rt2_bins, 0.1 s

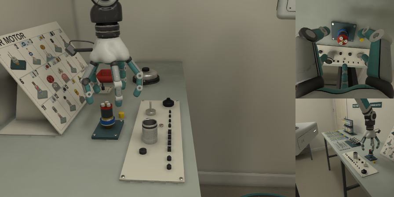R 531 364 964, 0 0 -100, -46 -89 0, 110, tips 0 -67 147, 58 -19 146, 36 49 147, -36 50 147, -59 -19 147. Camera 161 889 1212, 42 -82 -39, -90 -44 -3

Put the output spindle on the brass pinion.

0 127 125 129 128 128 126 108 128 130 128 125 129 128 126 126 128 130 125 128 131 128 128
